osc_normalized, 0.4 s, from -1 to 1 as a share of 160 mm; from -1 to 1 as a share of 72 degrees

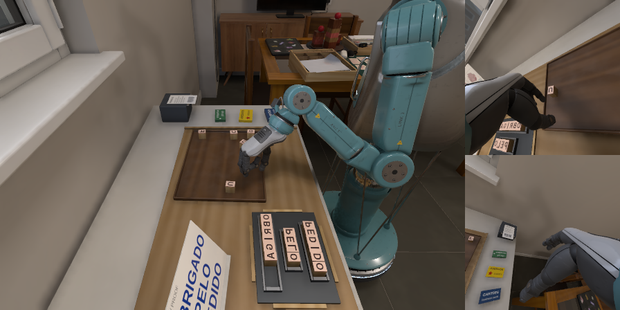R 477 74 449, 0 0 -100, 100 0 0, 96, tips 15 -12 123, 21 106 124, 4 106 125. L 305 466 85, 0 0 -100, -49 -87 0, 21, tips 15 -22 124, 16 -72 126, 6 -44 74. Base. Camera 83 921 555, 42 -65 -64, -84 -54 -1

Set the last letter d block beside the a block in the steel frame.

[0.000, 0.000, 0.000, 0.000, 0.000, 0.000, -1.00, 0.000, 0.000, 0.000, 0.000, 0.000, 0.000, 0.000, 0.000, 0.000, 0.415, -0.532, -0.006, 0.000, -0.001, 0.168, 0.56, 0.000, 0.000, 0.000, 0.000, 0.000, 0.000, 0.000, 0.000, 0.000, 0.000, 0.000, 0.000]
